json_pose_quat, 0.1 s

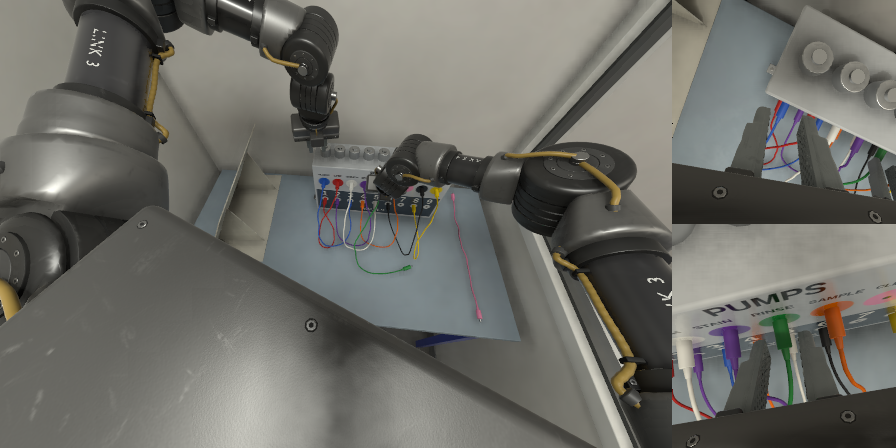R 609 130 1043, 53 21 -82, 38 -93 0, 25. L 545 324 1182, 30 20 -93, 58 -82 1, 25. Base. Head 28 58. Camera 111 33 1609, 46 25 -85, 47 -88 0
{"right": {"position": [0.609, 0.130, 1.043], "rotation": [0.057, -0.937, -0.183, -0.294], "gripper": 0.025}, "left": {"position": [0.545, 0.324, 1.182], "rotation": [0.053, -0.937, -0.298, -0.175], "gripper": 0.025}, "base": [0.000, 0.000, 0.000], "head": [0.489, 1.018]}

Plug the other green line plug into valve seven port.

{"right": {"position": [0.596, 0.108, 1.083], "rotation": [0.053, -0.945, -0.175, -0.273]}, "head": [0.489, 1.015]}
